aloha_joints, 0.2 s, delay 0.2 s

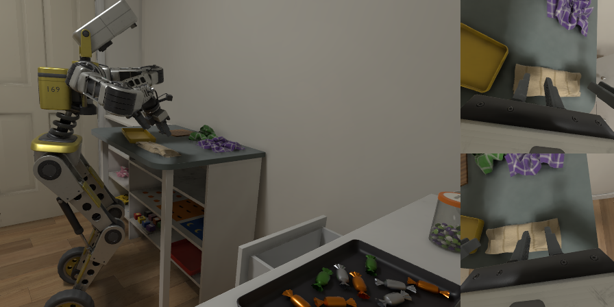R joints 67 66 -77 144 54 -64 53, 363 -131 901, 47 37 -80, 51 -85 -10, 30. L joints 97 4 -104 139 59 -104 157, 291 18 900, 61 2 -79, 30 -93 21, 30. Torso joints 355. Base. Camera 191 -1490 1142, 32 92 -23, 95 -31 7
[1.689, 0.074, -1.822, 2.429, 1.022, -1.811, 2.737, 0.27, 1.175, 1.144, -1.347, 2.512, 0.939, -1.125, 0.924, 0.28, 0.355, 0.000, 0.000, 0.000]

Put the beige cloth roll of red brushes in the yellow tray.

[1.727, 0.155, -1.762, 2.442, 1.104, -1.743, 2.565, 0.41, 1.256, 1.123, -1.325, 2.461, 1.101, -1.193, 0.785, 0.32, 0.355, 0.000, 0.000, 0.000]
